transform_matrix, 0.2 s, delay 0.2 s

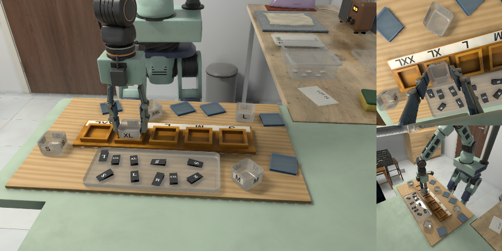R 527 -29 61, 1 0 -100, 6 100 0, 59. Base. Camera 1174 122 492, -83 0 -56, 0 100 0
matrix: -0.998 0.059 0.009 0.527 0.059 0.998 -0.001 -0.029 -0.009 0.000 -1.000 0.061; gripper: 0.059
base: 0.000 0.000 0.000

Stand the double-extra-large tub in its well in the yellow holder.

matrix: -0.998 0.060 0.012 0.528 0.060 0.998 -0.004 -0.030 -0.012 -0.003 -1.000 0.076; gripper: 0.066
